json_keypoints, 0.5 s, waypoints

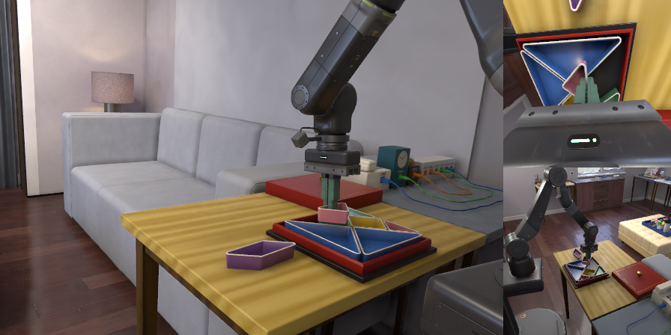R 480 35 877, -11 -2 -99, 97 21 -11, 2. Base. Camera -138 549 1114, 87 -45 -20, -45 -89 6
{"arm": {"points": [492.7, 37.9, 995.9, 469.3, 33.1, 877.8, 490.7, 37.8, 875.4]}, "base": [0.0, 0.0, 0.000]}

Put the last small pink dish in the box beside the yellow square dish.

{"arm": {"points": [514.3, 7.0, 992.0, 491.6, 2.5, 873.8, 511.3, 6.6, 871.6]}, "base": [-0.4, 0.2, 0.000]}
